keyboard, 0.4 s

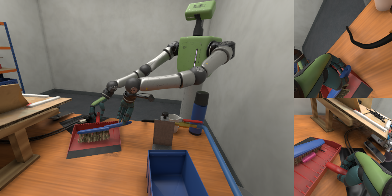R -289 425 758, 13 93 -34, -93 0 -36, 16, tips 15 32 124, 19 63 125, 4 62 125, -12 61 122, -28 59 109. L -101 376 630, -30 89 -33, 1 -35 -94, 16, tips 15 -30 124, 24 -61 126, 4 -61 125, -12 -56 122, -28 -57 109. Camera 477, 2 34 94, 100 -5 0

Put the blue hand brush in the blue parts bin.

R> x15 L> a2 r12 w8 k14 e2 l7 x15 index 0 1 -1
